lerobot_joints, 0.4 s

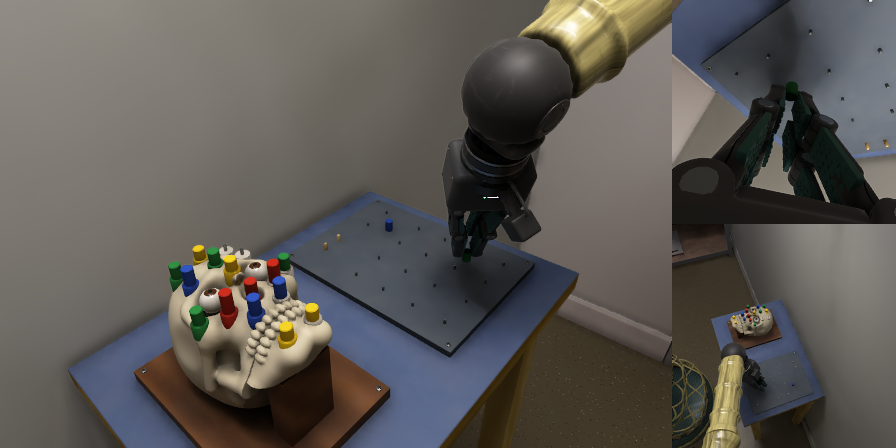R joints 131 40 55 137 -94 -78 126, 568 -160 73, 35 -25 -90, 59 81 0, 10. Torso joints 460. Camera 240 244 414, 71 -46 -54, -57 -82 -5
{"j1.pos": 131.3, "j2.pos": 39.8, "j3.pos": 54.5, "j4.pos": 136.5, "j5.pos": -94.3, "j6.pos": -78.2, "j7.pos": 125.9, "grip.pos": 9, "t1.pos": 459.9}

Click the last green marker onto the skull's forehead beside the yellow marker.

{"j1.pos": 131.0, "j2.pos": 29.9, "j3.pos": 60.8, "j4.pos": 128.7, "j5.pos": -86.6, "j6.pos": -79.2, "j7.pos": 126.5, "grip.pos": 0, "t1.pos": 461.2}
